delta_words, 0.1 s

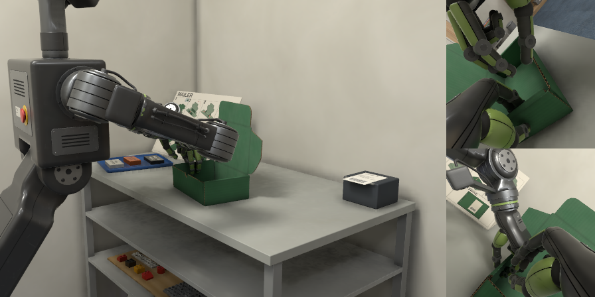R -145 320 1480, 24 89 38, 59 -45 68, 12, tips 15 32 125, 24 59 126, 6 60 125, -10 40 66, -21 39 60. L -102 393 1535, 19 98 -7, -50 15 85, 7, tips 15 -37 123, 25 -58 125, 6 -59 124, -10 -43 56, -22 -42 51. Base. Camera 442, 0 20 98, 100 0 0

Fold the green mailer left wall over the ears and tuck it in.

R left 12 down 5 away 19 tipaway 1 cw 7 close 9t500505500i500494500m500495500r500500500l500500500 L down 1 tipaway 0 close 6t505475489i497515494m499517490r500500500l500500500 B500500500
